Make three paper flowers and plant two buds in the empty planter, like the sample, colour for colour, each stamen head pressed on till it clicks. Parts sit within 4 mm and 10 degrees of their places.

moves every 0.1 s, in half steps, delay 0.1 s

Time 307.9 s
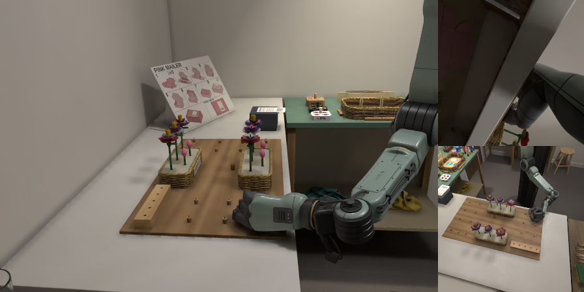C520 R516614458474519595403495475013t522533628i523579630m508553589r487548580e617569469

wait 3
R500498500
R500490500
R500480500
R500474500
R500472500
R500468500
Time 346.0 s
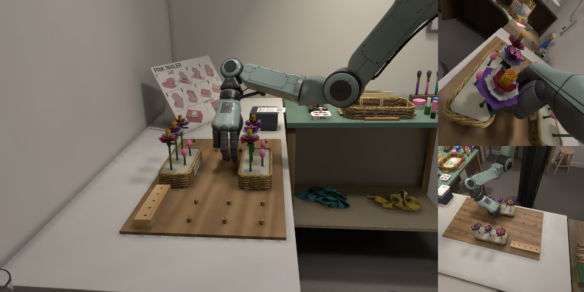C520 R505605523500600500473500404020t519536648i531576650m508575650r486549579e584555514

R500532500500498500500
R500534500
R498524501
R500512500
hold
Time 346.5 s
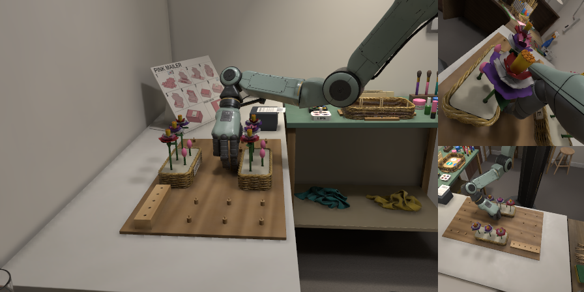C520 R505612523500600500474500403020t519536648i531576650m508575650r486549579e584555514

hold
hold
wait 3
Rt501503500i500495499m500497500
R501502502t501504500i500494499m500496500
Rt500504500i500494500m500496500
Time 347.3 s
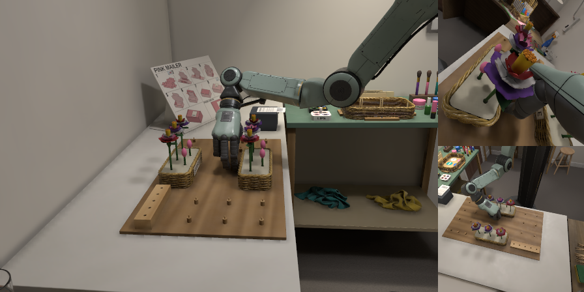C520 R505612523500600500474500403015t519538648i531572650m508573650r486549579e584555514

Rt500504500i500496500m500495500
Rt500504500i500497500m500496500
Rm500496500
Rt500499500i499500500m501500500
Rt500503499i499499500m500499499r500500499
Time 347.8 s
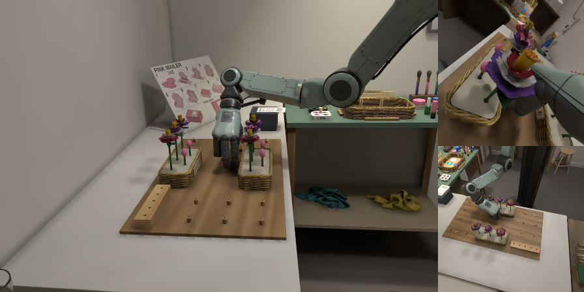C520 R505612523500600500474500404007t520542649i531568650m508568650r486549579e584555514

Rt500504499i499498500m500499499r500500496
Rt500503499
Rt500503499m500498499r500500496
Ri500497499r500500497
Rr500501497
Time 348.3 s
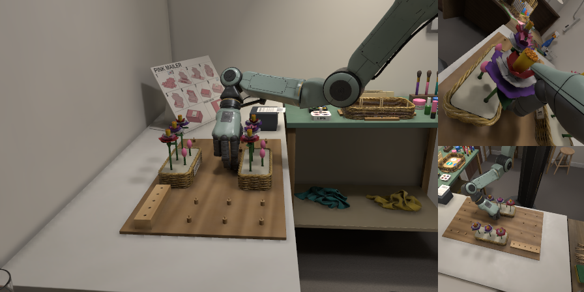C520 R505612523500600500474500404005t519543648i530567650m508568649r486549574e584555514

Rt500504499
Rr500501498
hold
R502496499
R502488499t501504499r500500499
R496478501
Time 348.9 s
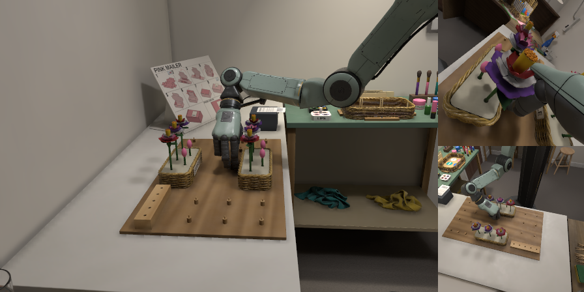C520 R506611523500600500474500404005t519543648i531567650m509568649r486550571e584555514

R491468504m499498500
R486460505500508500500
R486456505500520500500
R491456504500530500500i499497499m500497499r500501499
R494462502500536500500t500504499
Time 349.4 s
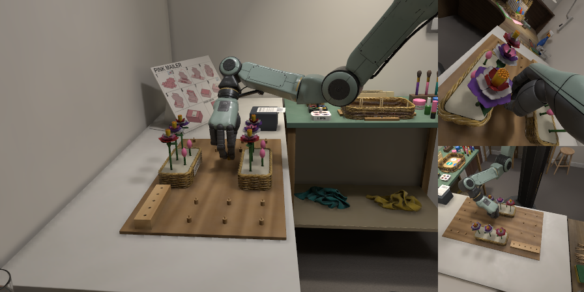C520 R503601524500600500464500407004t520544648i531567650m508568650r486550571e585555514

R496468501500536500500
R496468501500536500500t500505499r500500499
R497470500500538500500
R500468500500538500500
R503468498500536500500
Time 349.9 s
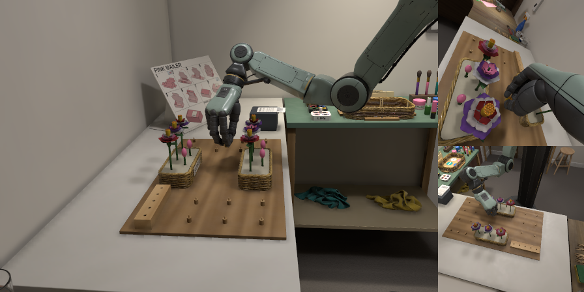C520 R502592524500600500433500425004t520544648i530566650m508567650r486551569e591560511

R503468498500536500500
R507470495500536500500
R507470495500536500500
R511470495500536500500
R513470494500536500500
